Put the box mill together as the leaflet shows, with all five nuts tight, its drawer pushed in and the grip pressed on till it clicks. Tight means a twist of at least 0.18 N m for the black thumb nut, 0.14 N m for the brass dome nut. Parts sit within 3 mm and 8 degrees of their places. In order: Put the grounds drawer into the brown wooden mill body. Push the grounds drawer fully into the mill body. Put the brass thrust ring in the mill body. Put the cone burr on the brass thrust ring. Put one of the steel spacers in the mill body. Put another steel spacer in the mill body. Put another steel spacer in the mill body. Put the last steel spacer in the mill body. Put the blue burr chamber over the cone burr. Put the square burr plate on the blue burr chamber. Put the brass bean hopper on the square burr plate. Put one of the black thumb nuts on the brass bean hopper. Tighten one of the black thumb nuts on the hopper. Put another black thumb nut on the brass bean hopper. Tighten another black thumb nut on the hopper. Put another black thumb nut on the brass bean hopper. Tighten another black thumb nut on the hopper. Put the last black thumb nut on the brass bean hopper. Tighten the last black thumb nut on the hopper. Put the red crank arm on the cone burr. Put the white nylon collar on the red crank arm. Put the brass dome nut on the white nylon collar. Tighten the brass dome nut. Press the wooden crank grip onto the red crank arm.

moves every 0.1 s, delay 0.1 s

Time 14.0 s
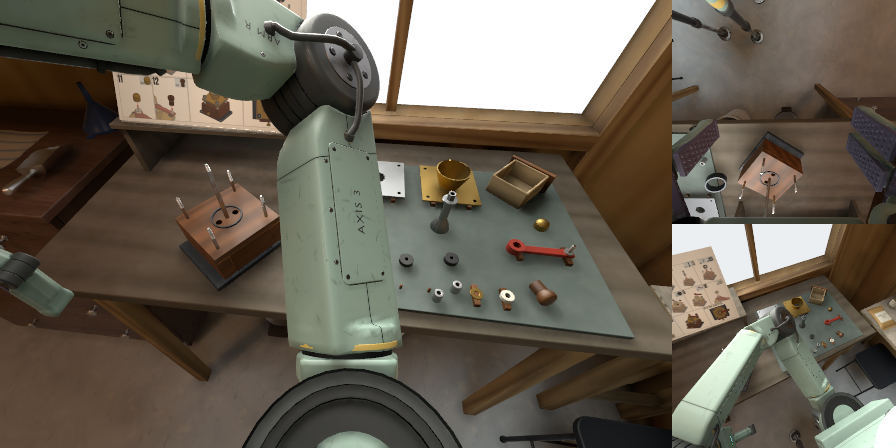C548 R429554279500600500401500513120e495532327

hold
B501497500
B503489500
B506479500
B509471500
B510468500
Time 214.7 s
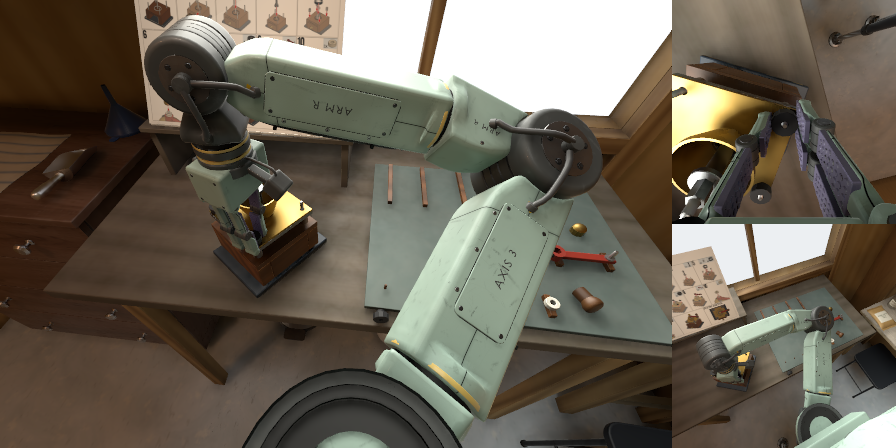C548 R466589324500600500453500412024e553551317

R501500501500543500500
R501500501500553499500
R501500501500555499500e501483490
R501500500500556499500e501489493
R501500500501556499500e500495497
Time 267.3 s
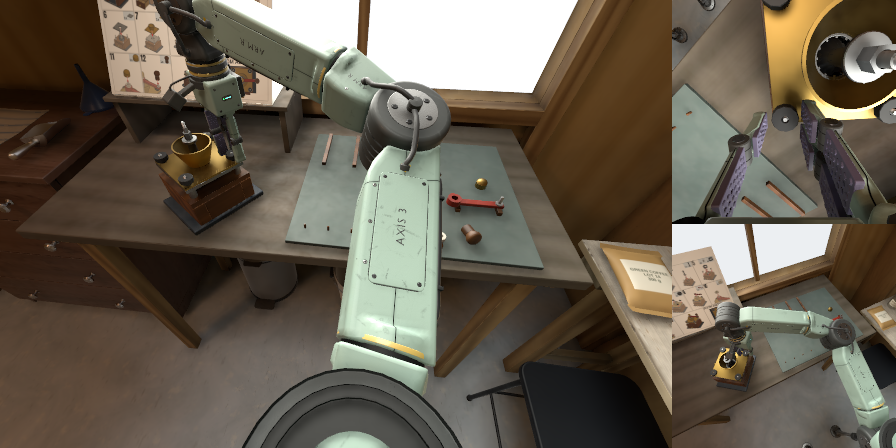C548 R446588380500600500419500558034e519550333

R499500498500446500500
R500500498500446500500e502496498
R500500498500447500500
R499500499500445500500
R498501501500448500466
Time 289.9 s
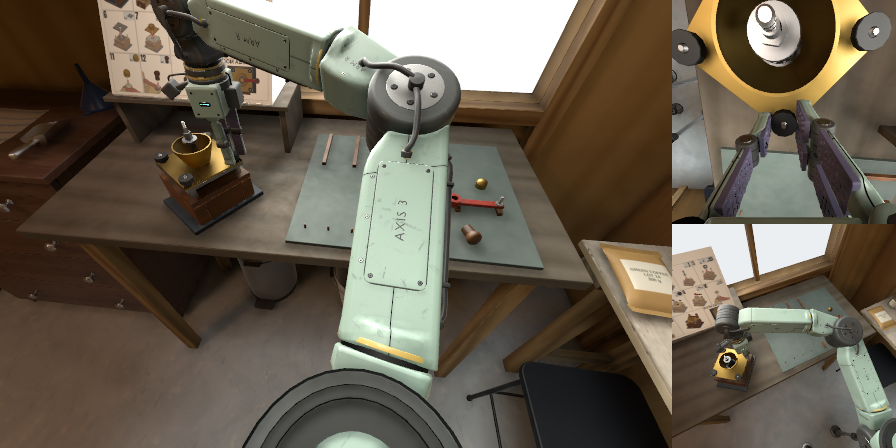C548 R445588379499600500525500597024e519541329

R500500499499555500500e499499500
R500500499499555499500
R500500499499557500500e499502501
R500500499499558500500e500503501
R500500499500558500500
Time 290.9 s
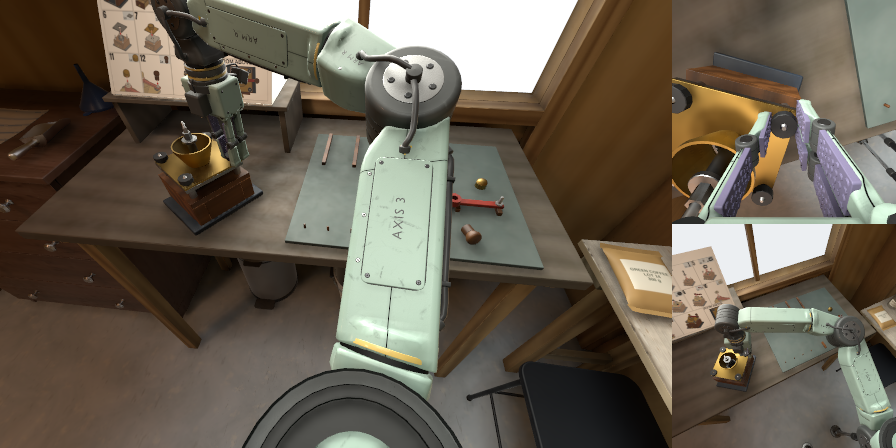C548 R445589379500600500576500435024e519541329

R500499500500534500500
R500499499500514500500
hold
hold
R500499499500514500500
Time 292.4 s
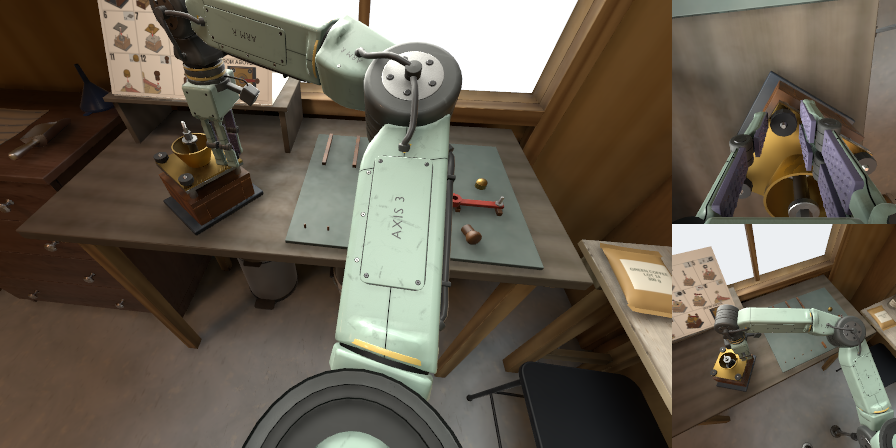C548 R445589379500600500477500403033e519539328

hold
hold
R500500500500478500500
R501500501500457500500
R500500501500447500500
R499500500500447500500
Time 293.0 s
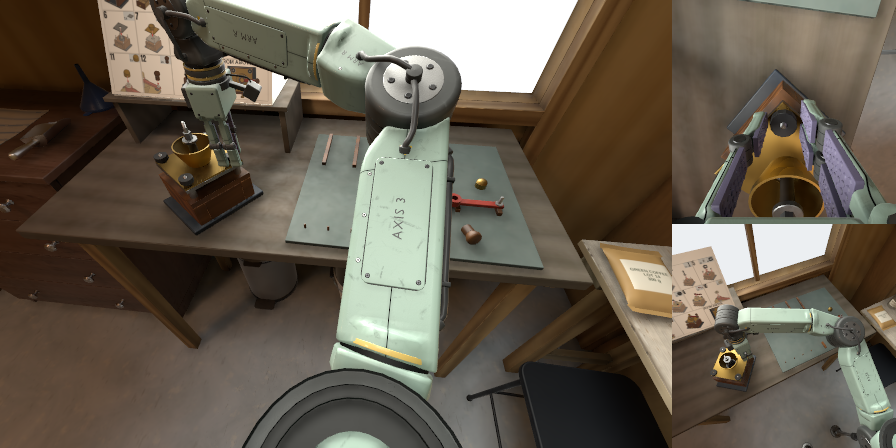C548 R445589379500600500516500401033e519542329

R499500499500446500500
R500500499500448500500
R500499500500447500500
R500500500500447500500e499512505
R500500500500447500500
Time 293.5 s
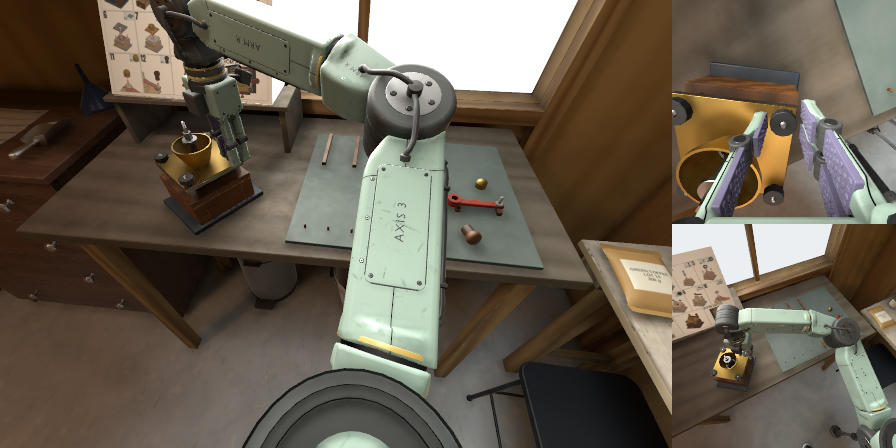C548 R445588379500600500590500457033e519547331

R500501500500447500500
R500500500500448500500
R500499499500451500467
R500499500500469500500
R500500500500487500500
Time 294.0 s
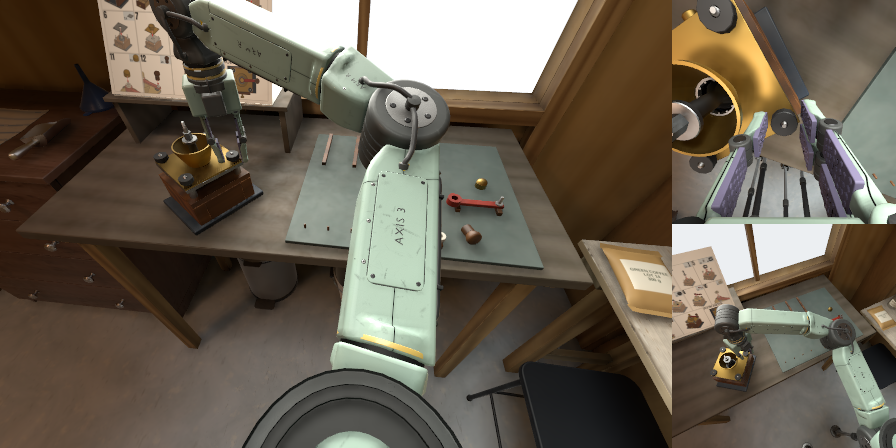C548 R445588379500600500589500545031e519550333

hold
hold
hold
R501500500500504500500
R501500500500521500500
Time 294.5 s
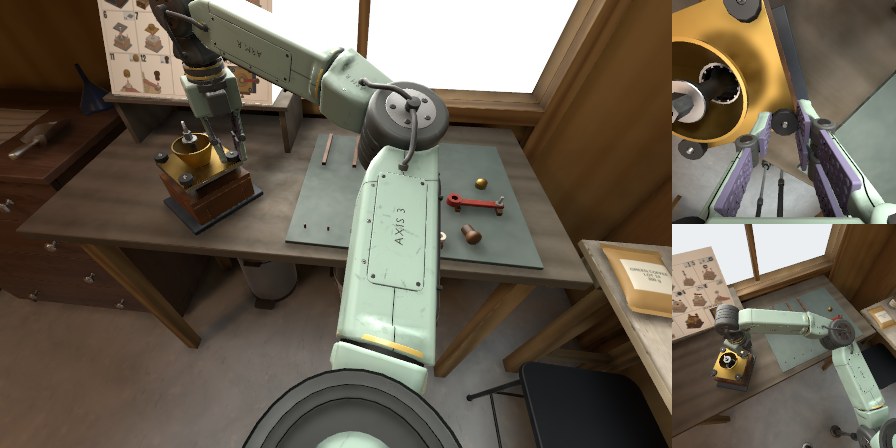C548 R445588379500600500587500549024e519550333

R501501500500540500500
R501501499500551500500
R500500499500554500500
R500500500499554499500
R501500500499553500500
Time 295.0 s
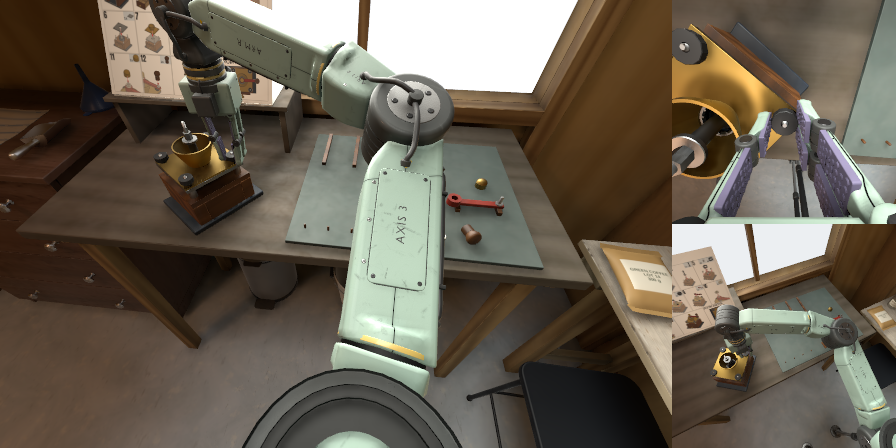C548 R445588379500600500597501477025e519547331

R500500500500553499500e499494498
R499500499500550500500
R499500500500533500500
hold
hold
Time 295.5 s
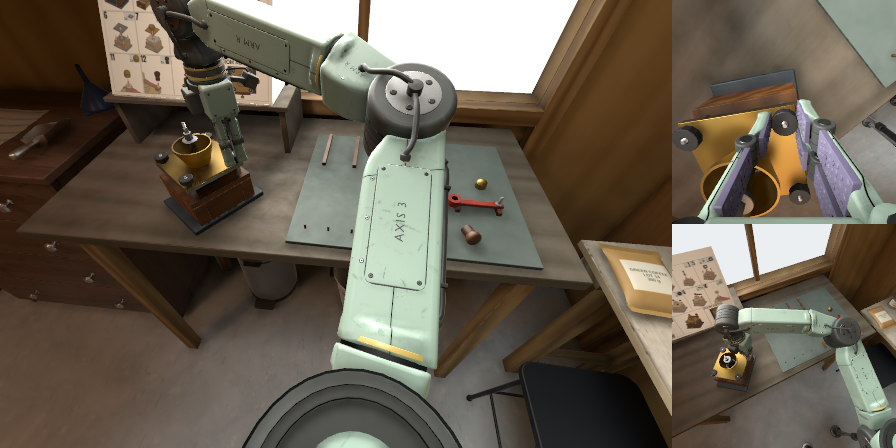C548 R445589379500600500556500417024e519544331

R500500500500501500500
hold
R500500500500503500500
R500500500500515500500
R500500500500529500500
R500500500500536500500
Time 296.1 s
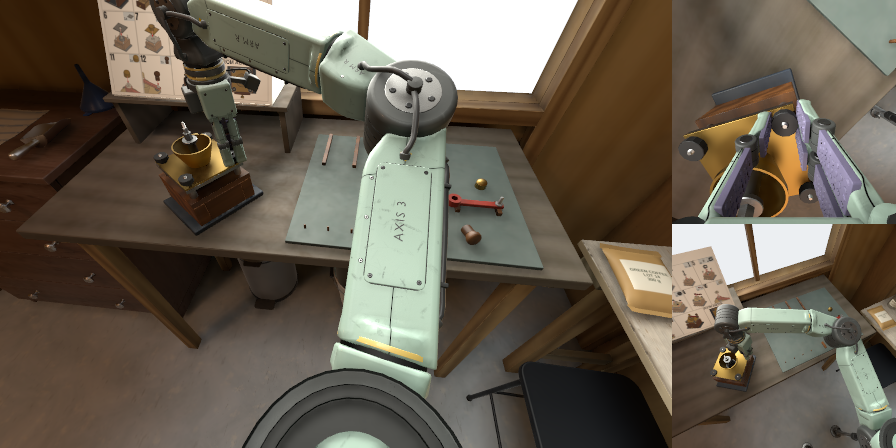C548 R445589380500600500538500407025e519543330

R499500500500537500500
R499500500500536500500
R499500500500535500500
R500500500500523500500
R500500500500509500510
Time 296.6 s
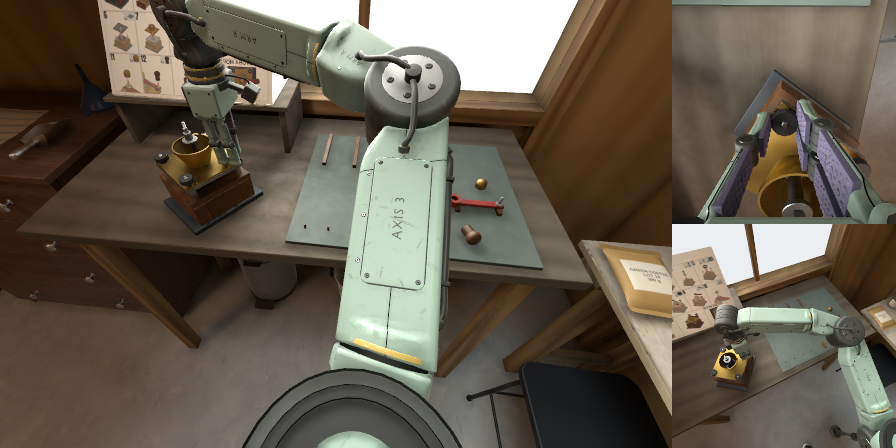C548 R445589379500600500481500402024e519540329

R500500500499502500509
hold
R500500500500500500500
hold
hold
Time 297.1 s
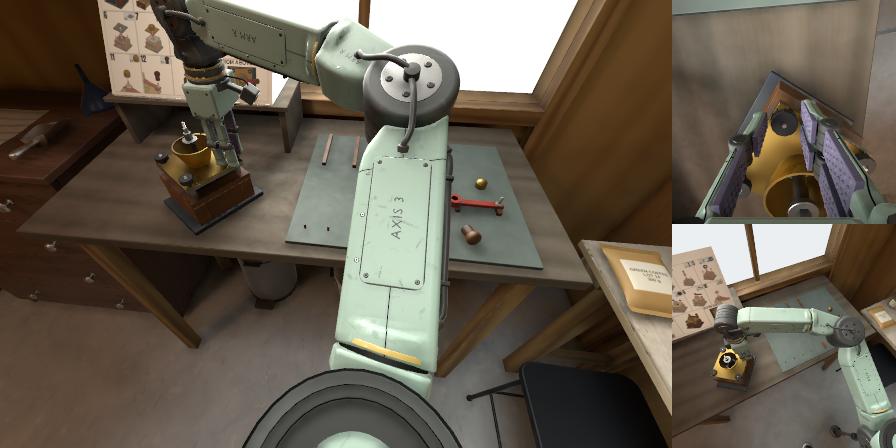C548 R445589379500600500479500402034e518540329

R501500500500478500500
R501500500500456500500
R500500500500446500500
R499500499500445500500
R499500499500444500500
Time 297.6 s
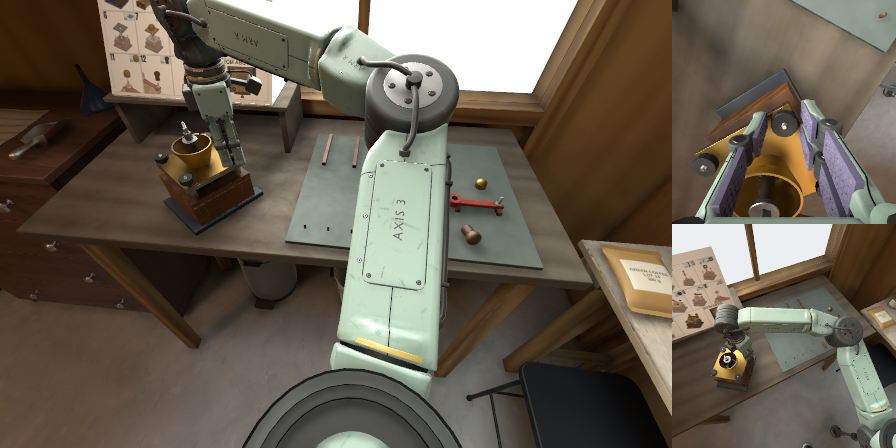C548 R445589379500600500547500412034e519543330

R500500500500444500500
R500500500500446500500
R500500500500446500500
R500500499500444500500e500512504
R500500500500445500500
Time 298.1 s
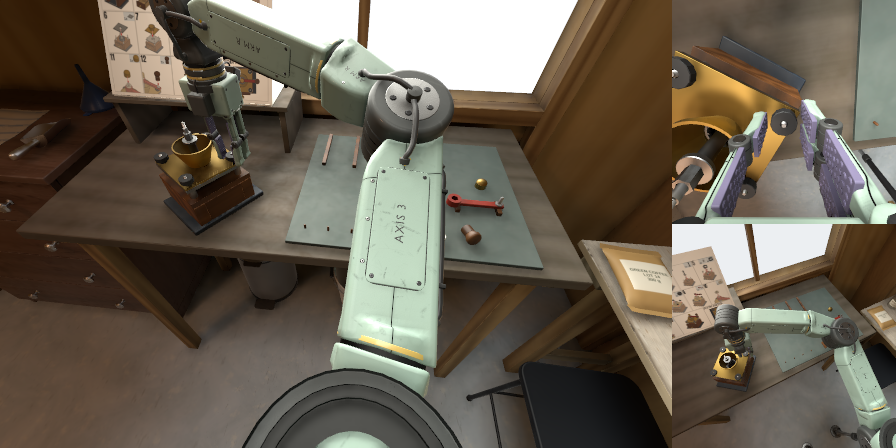C548 R445588379500600500600500502034e519548332

R501500500500445500500
R501500500500445500500
R501500500500446500500
R500500500500445500500e501498499
R500500500500444500500
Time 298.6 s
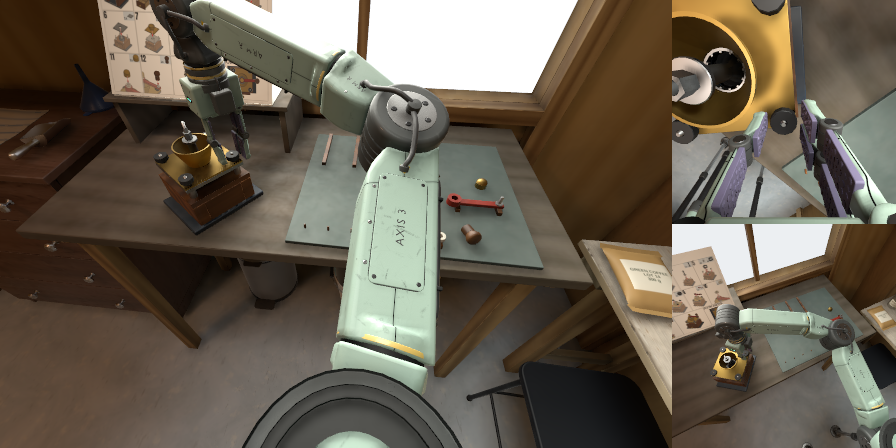C548 R445588379500600500560500580034e519551333

R501500500500446500500
R501500500500446500500
R500500500500448500466e500500500
R499500500500468500500
R500500500500488500500
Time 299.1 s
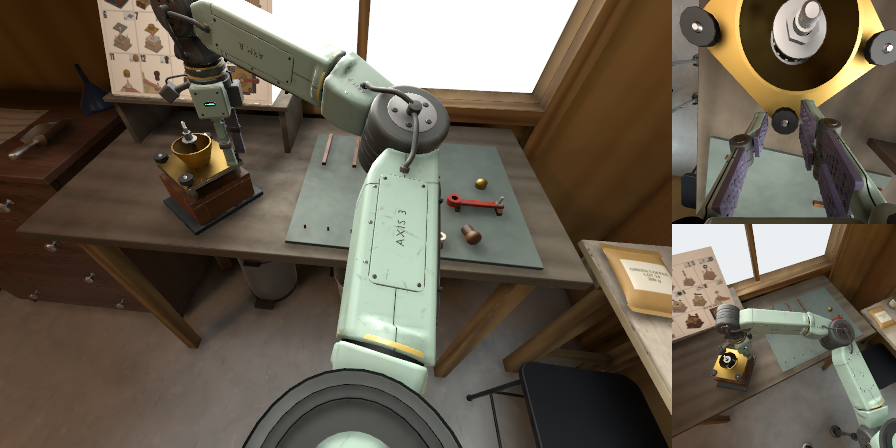C548 R445588379500600500479500598027e519551333

hold
hold
hold
R500500499500504500500
R500500499500522500500
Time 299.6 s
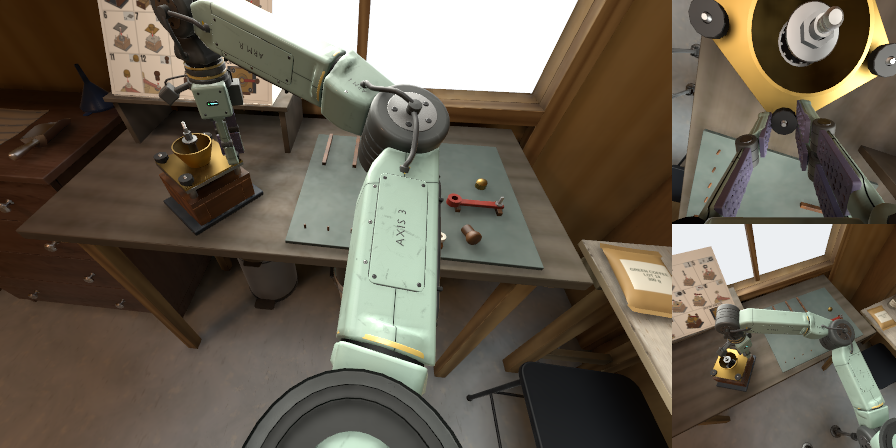C548 R445588379500600500478500598024e519551333

R500500499499543500500
R501500500499555500500
R501500500500557500500
R501500500500557500500
R501500499500557499500
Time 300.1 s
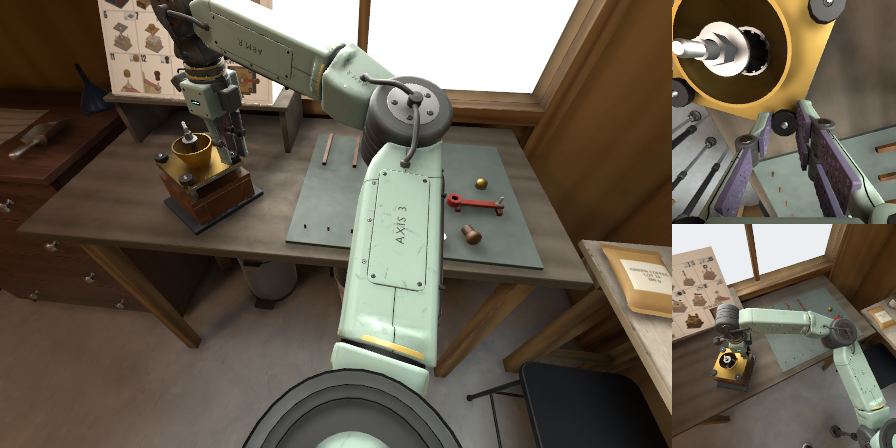C548 R445588379499600501560500580025e520548332

R501500499499558500500
R501500500499556500500
R501500500500556499500
R501500499500555499500
R500500499500555500500
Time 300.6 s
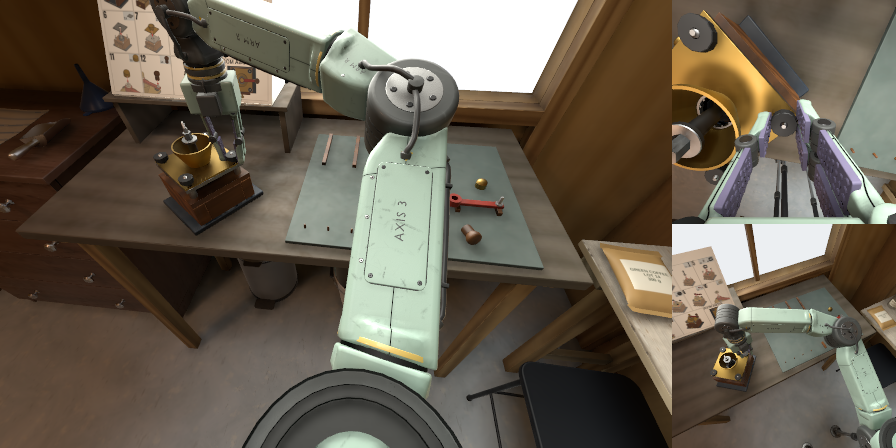C548 R445588379500600500600500491025e519542330

R501500500499556500500e500495497
R501500500499556499500e499499499
R500500499500553500500
R500500499500534500500
R501500500499514499500
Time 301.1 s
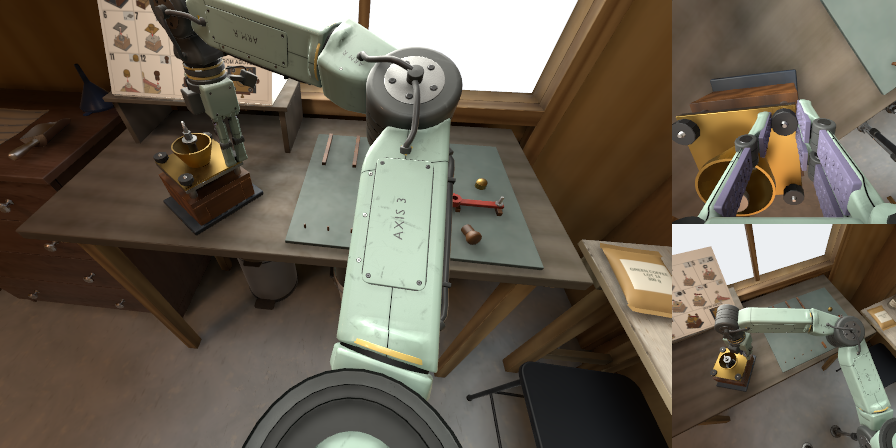C548 R445588379499600501557501418025e519540329

R501500500499503499500
hold
R501500499500503500500
R501500499500515500500e501501500
R501500499500528500500e501506503
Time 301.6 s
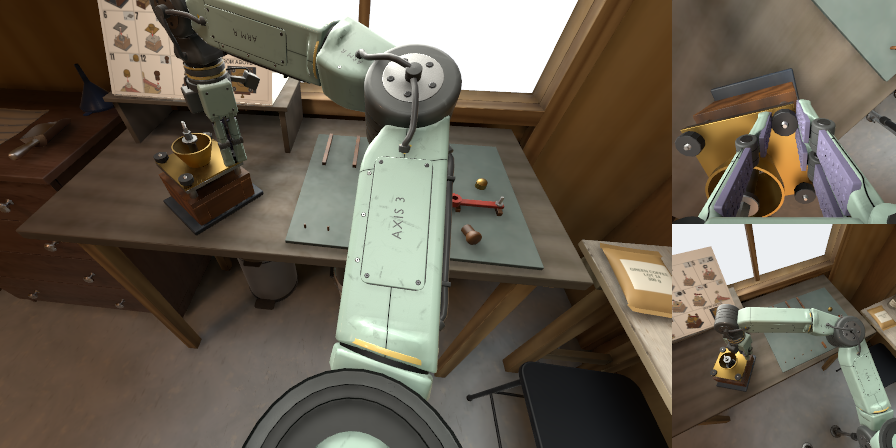C548 R445588379500600500548500412024e519540328

R500500499500535499500
R500500499499537500500
R499500500499537500500e498496498
R499500500500535500500
R500500500500522500500
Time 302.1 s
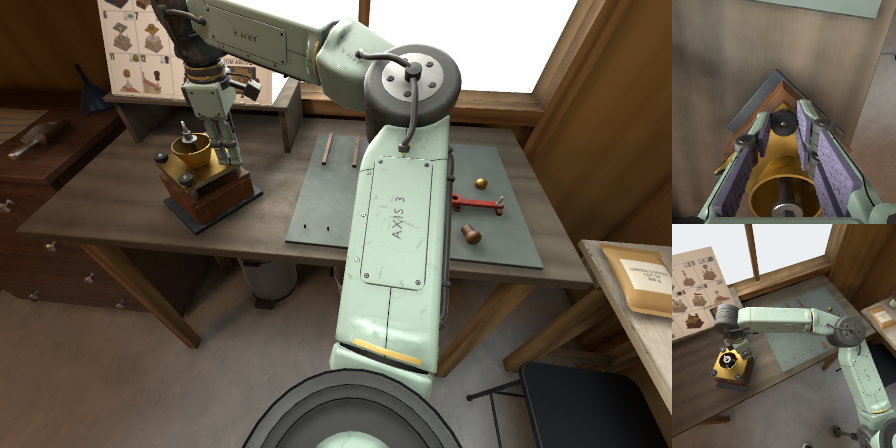C548 R445588379500600500486500401025e518539328

R501500499500509500510
R500500499500502500509
R500500500
R500500501500500500500
hold
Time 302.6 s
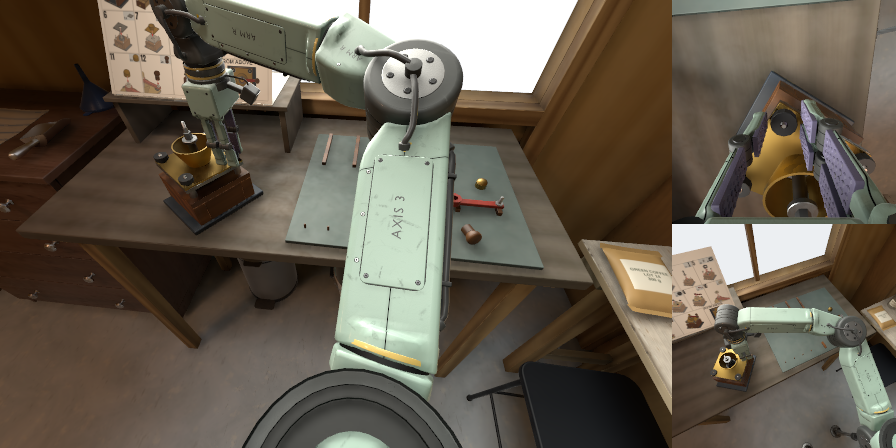C548 R445588379500600500479500402034e519538328

hold
R500500499500477500500
R500500499500455500500
R500500500500445500500
R500500500500445500500
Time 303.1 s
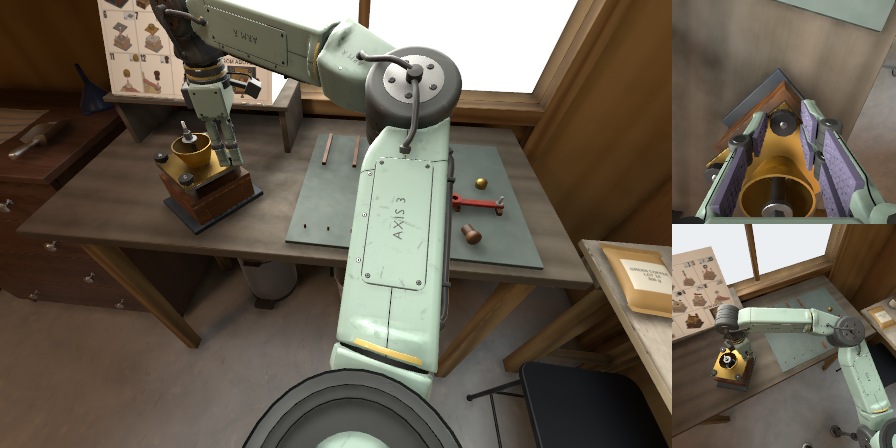C548 R445588379500600500529500404034e519541329

R500500499500444500500
R499500499500444500500
R500500500500444500500
R500500500500444500500
R500500500500445500500
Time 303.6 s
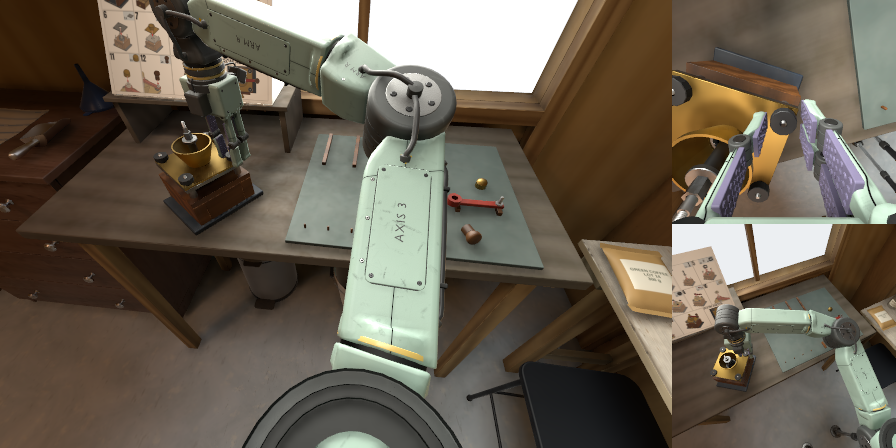C548 R445588379500600500597500475034e519546331

R500500499500444500500
R500500500500443500500
R501500500500444500500
R501500500500445500500
R501500500500445500500
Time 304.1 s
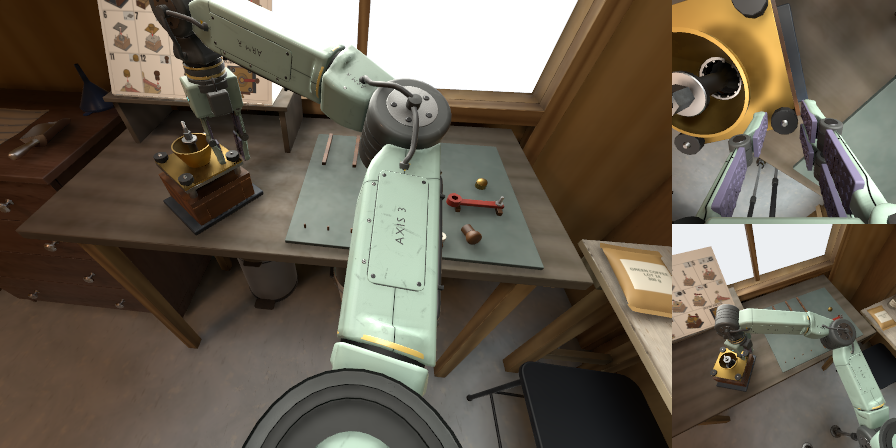C548 R445588379500600500572500569034e519550333

R501500500500444500500e500499500
R501500500500443500500
R503499501500444500500
R503500501500443501500e502503501
R502500502500443501500e502495498
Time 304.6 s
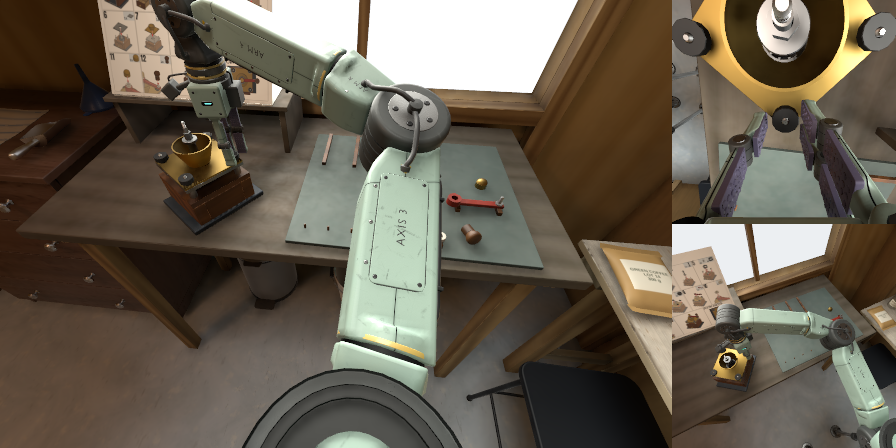C548 R446588379500600500478500598034e520551333

R501500502500445500500
R499500502500444500500
R498500501500444500500
R497500499500443500500e498495499
R497500498501448500466
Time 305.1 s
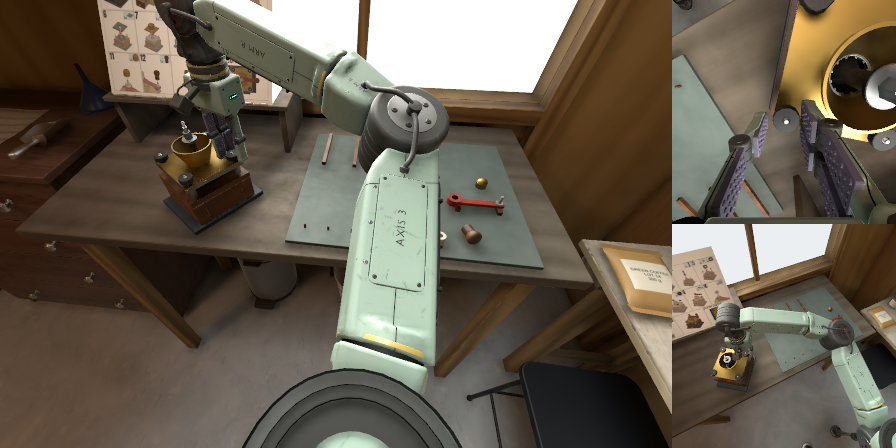C548 R445588380500600499406500533034e519551333

R498499498501467500500
R500500499500486500500
hold
hold
hold
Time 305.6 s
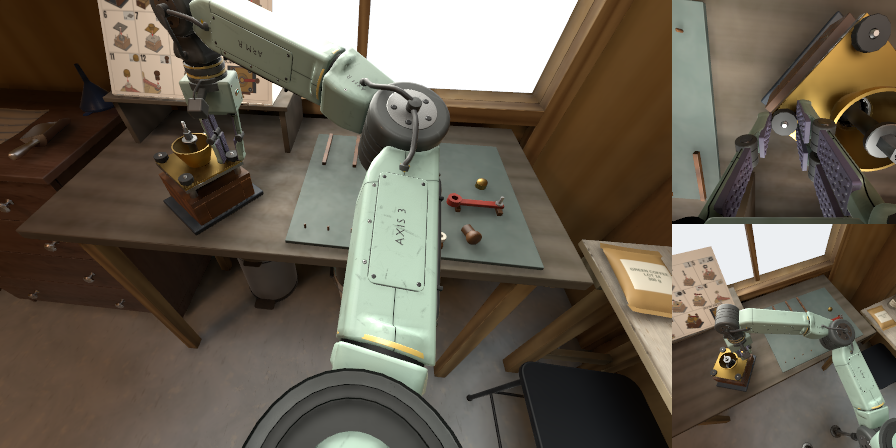C548 R445588379500600500400500504025e519551333

R500500500500504500500
R500500500500523500500
R501500500500544500500
R501500500500555500500
R501500500500558500500
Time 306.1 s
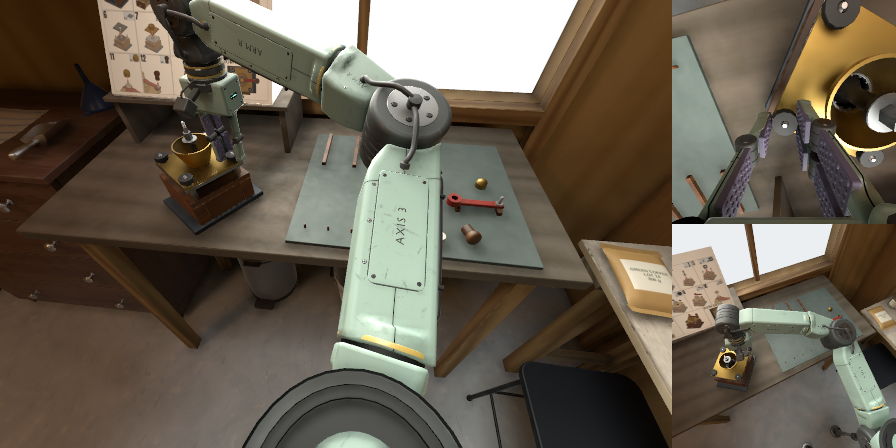C548 R445588379500600500415500552025e519549332

R501500500500558500500
R502501500500558500500e501487495
R500500500500556500500
R501500500500557500500
R502500499500558500500
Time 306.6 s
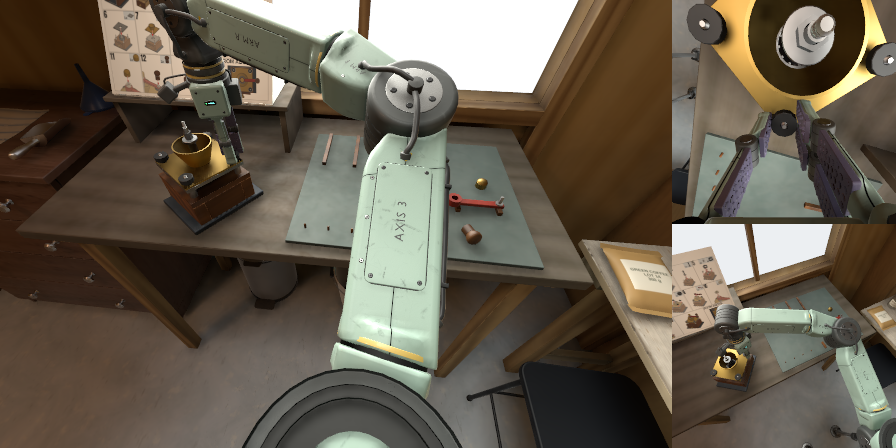C548 R445588379500600500500500600025e519543330

R501500499500558500500
R501500500500557499500e500498499
R501500499499558499500
R501500498499557500500
R500500499500558500500e501501500
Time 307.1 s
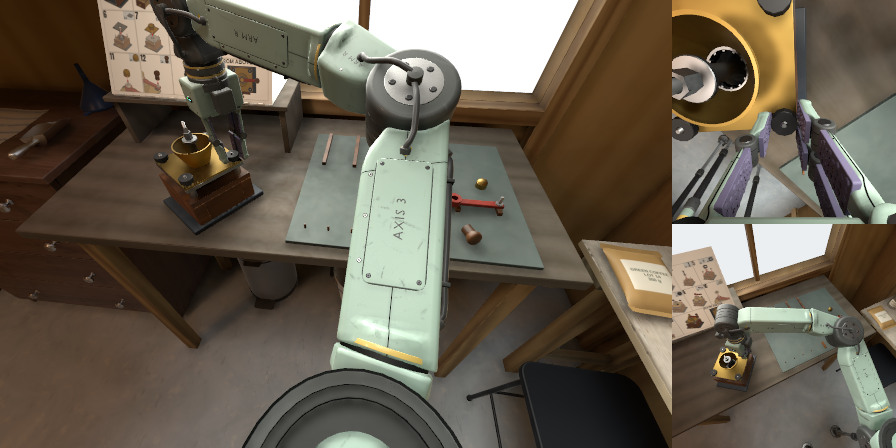C548 R445588379499600500586501552025e519540329

R501500500500558499500
R501500499499557500500e500500500
R500500498499557500500e500504502
R500500500500558499500
R501500499499557499500e499497499
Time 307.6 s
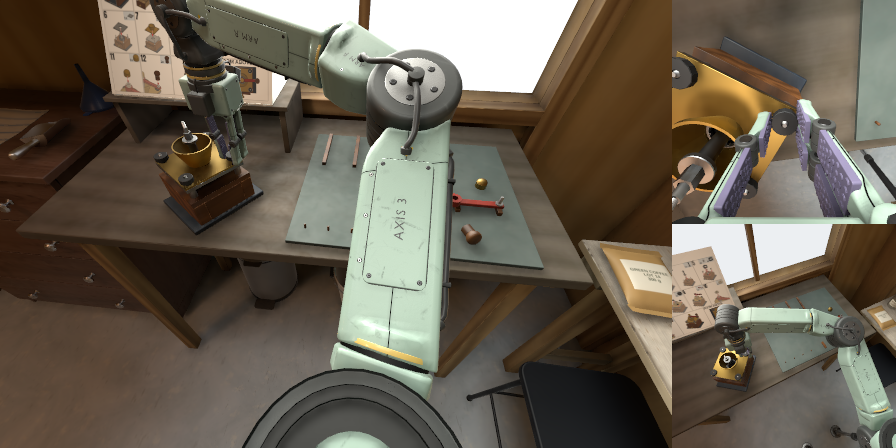C548 R445588379500600500589501454025e519541329

R500500499499554500500e500502501
R499500499500535500500
hold
R501500499
hold
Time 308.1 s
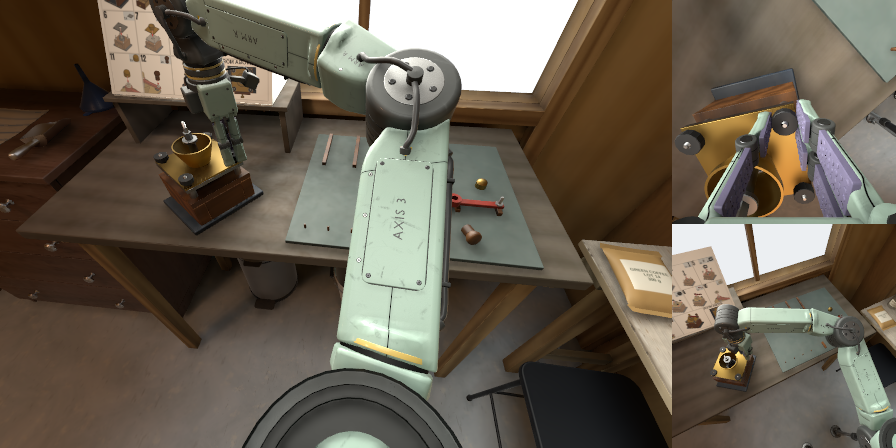C548 R445588379500600500554501416024e519541329

R501500499499503500500
R501500499499515500500
R500500499500528499500
R500500499500535499500
R500500499499537500500e499496498
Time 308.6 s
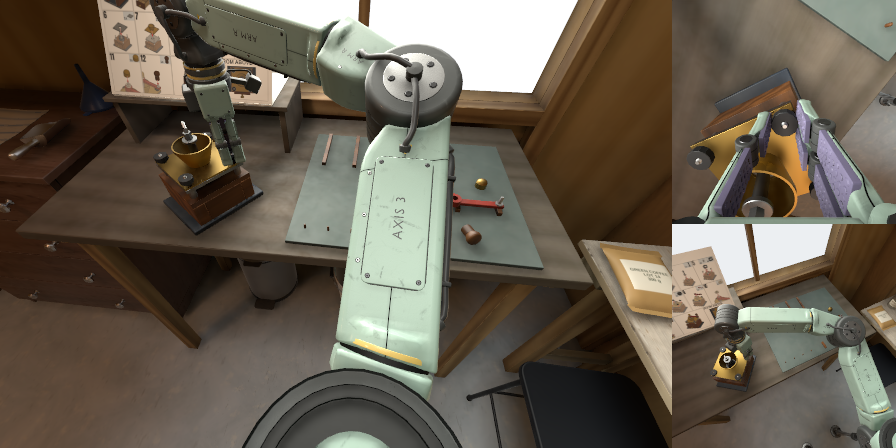C548 R445588379500600501524501403025e519539328

R500500499499537500500
R499500500500534500500
R500500500500523500500
R500500499500509500510
R500500499500502500509
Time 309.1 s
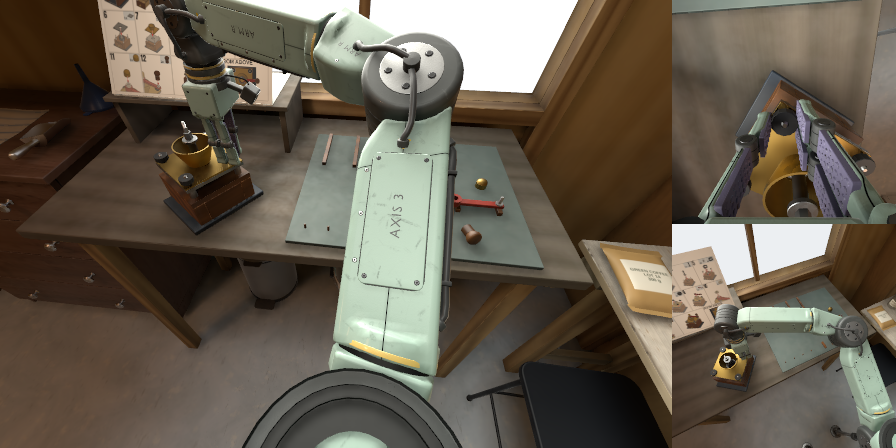C548 R445588379500600500479500402026e518537327

hold
hold
hold
hold
R501486500
R503473500500498500512
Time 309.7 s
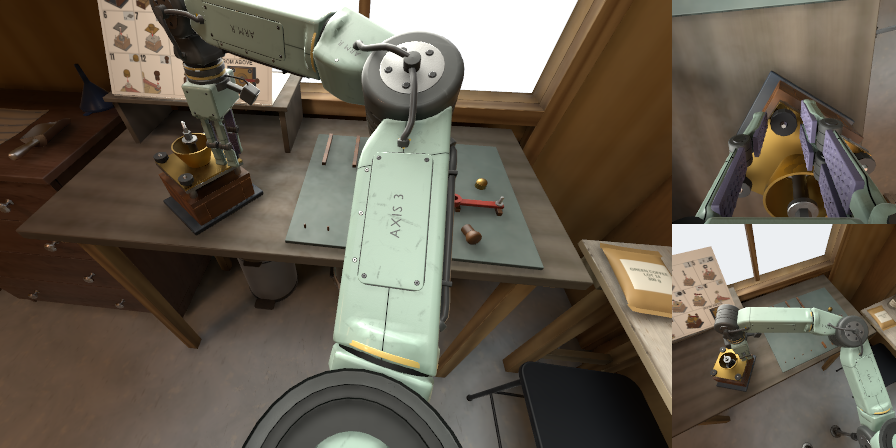C548 R445586379500600500478500402034e518536327

R511471499500491500500
R521479498500484500500e514502498
R532493498500476500500e527513500
R540504498500470500500e535516498
R543508497500468500500
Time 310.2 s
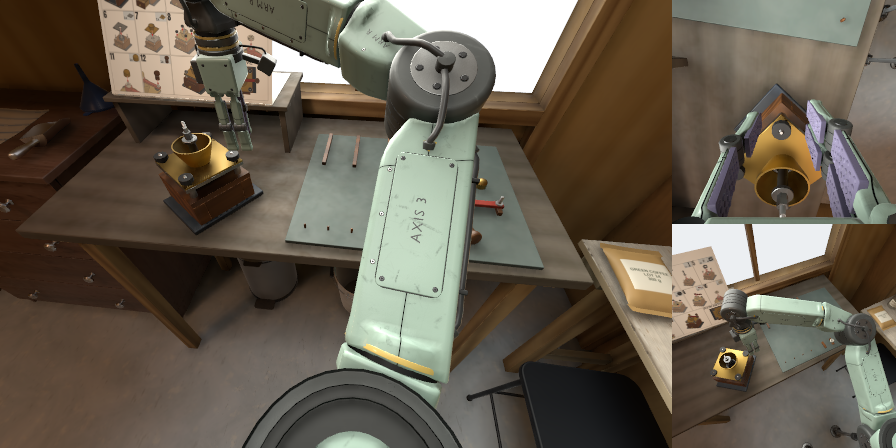C548 R457578378500600500512500401046e528537325

R544509497500467499500
R544509497500466499500
R543509497499466500500
R544510497499466500500e533509485
R544509496500466500500e532509484
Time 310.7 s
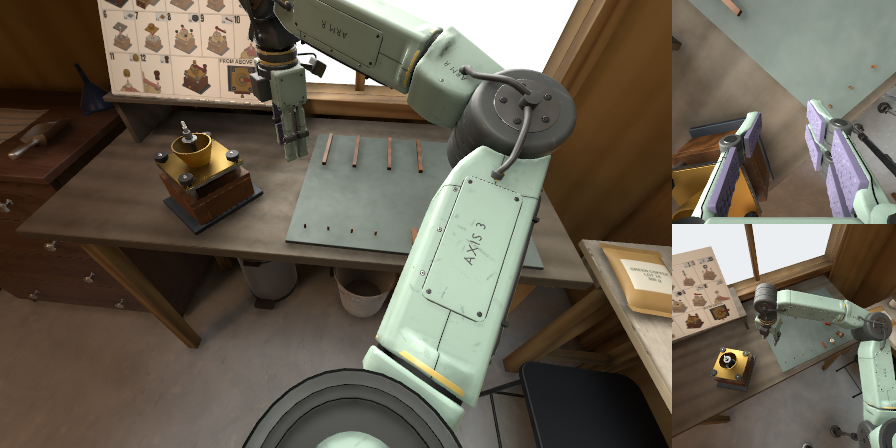C548 R480583377499600500567500426046e547543319

R543509496500467499500
R543509497500467499500
R544510497499466500500
R543509497499467500500e525512482
R544509497500466500500e524507479
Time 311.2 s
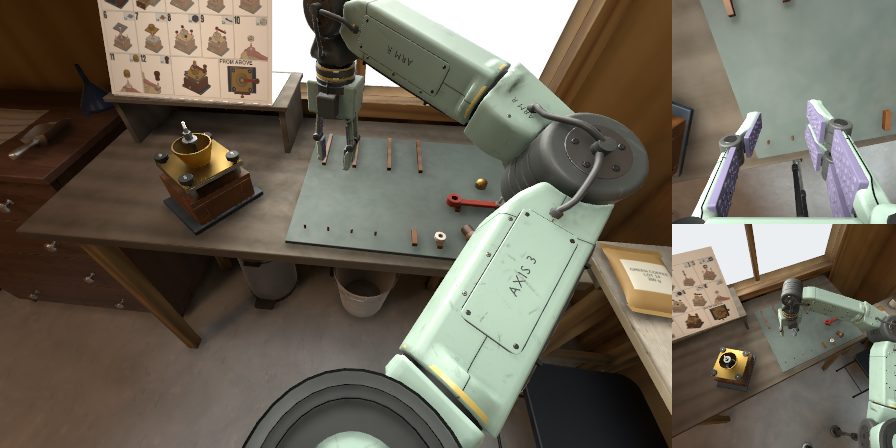C548 R503588375499600500597501477046e562551310

R544509497500466500500e521498476
R544509497500466499500e520500477
R543508497500467499500e518505480
R543509497500466500500e517502478
R544509497500466500500e516502478
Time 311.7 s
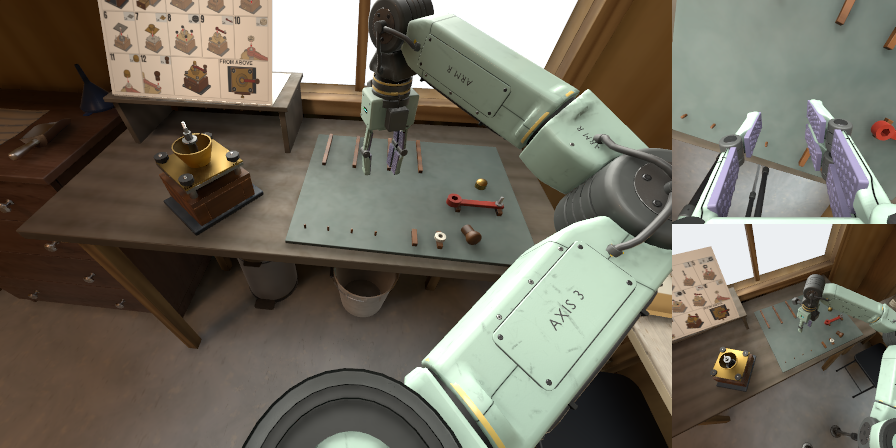C548 R526593373500600500593500537046e572552298

R543508496500466500500
R544510496500466499500
R543510497500467500500e511501481
R544509497500466500500e509498482
R544508497500466499500
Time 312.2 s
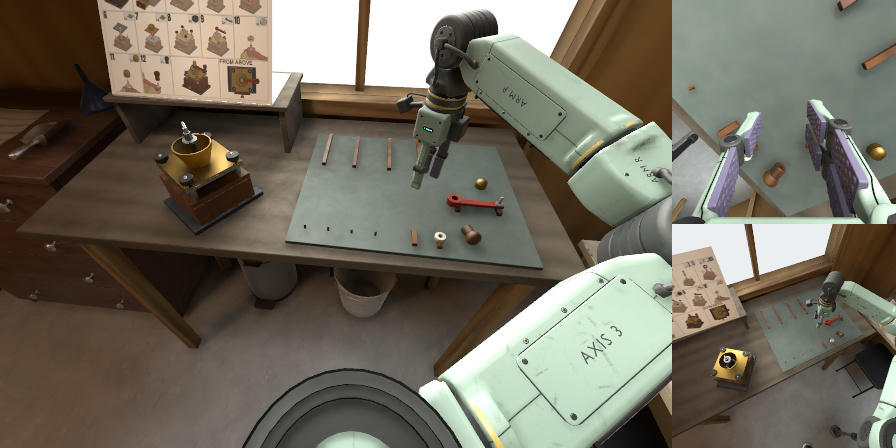C548 R549598372499600500555501584046e579554288

R542510497500468499500
R535513497500473500500
R526516498500479500500
R514511499500488499500
hold
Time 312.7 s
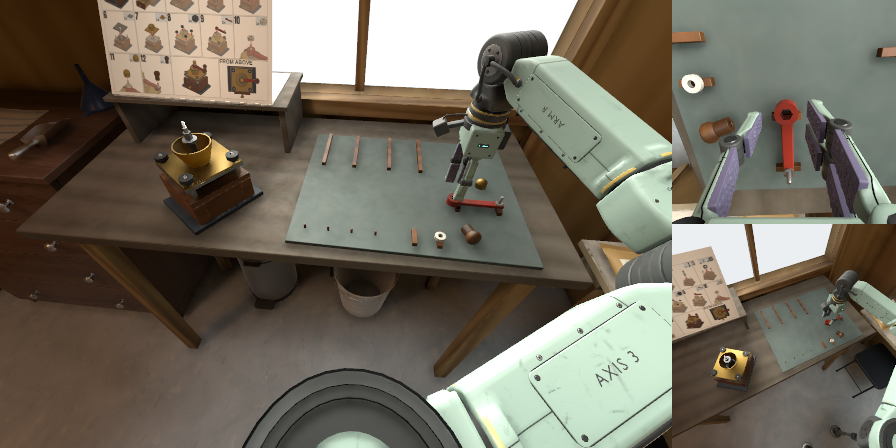C548 R565604370500600500515500599046e582560283

R500500500
hold
hold
R500504501
R500509501
R500514501500499500500
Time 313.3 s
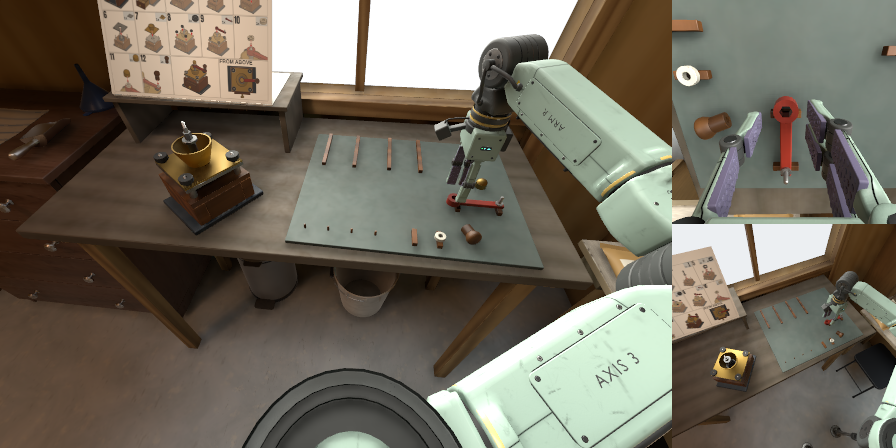C548 R565605371500600500514500599046e583561284

R500515501
R500514500
R500512500
R500507500
hold
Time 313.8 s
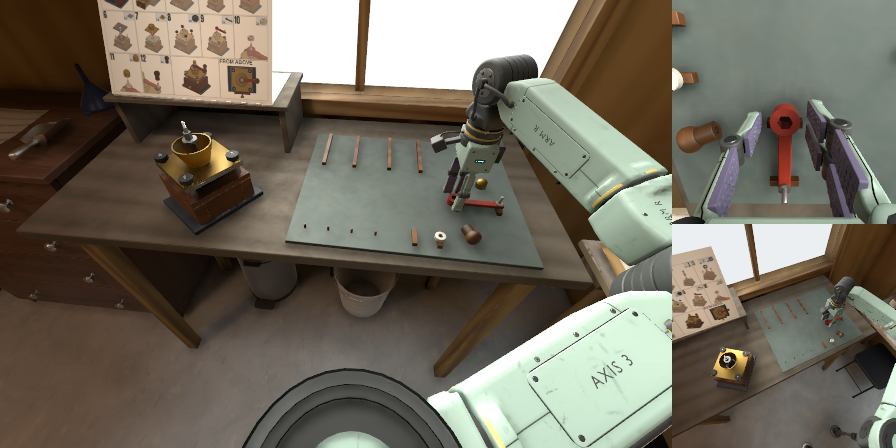C548 R565612371500600500513500599046e583564283

hold
R500500500501499500460
R500500500500499500460
R500500500500500500460
R500500500500500500460
